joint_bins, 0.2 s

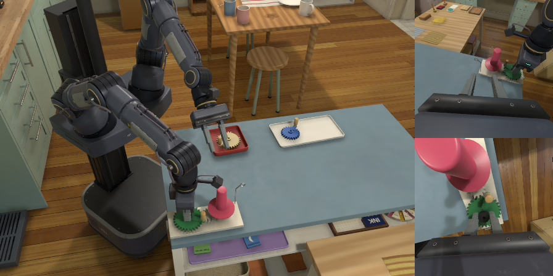R joints -5 59 -21 42 -3 79 137, 650 -281 915, 1 0 -100, 60 -80 1, 25. L joints -48 47 -30 83 36 14 144, 627 -98 1030, 67 -41 -61, -52 -85 0, 35. Torso joints 472. Base. Camera 1086 -740 1786, -46 58 -68, 79 61 -1

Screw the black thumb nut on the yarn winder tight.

128 129 126 126 131 130 143 0 128 128 128 128 128 128 128 82 128 128 128 128
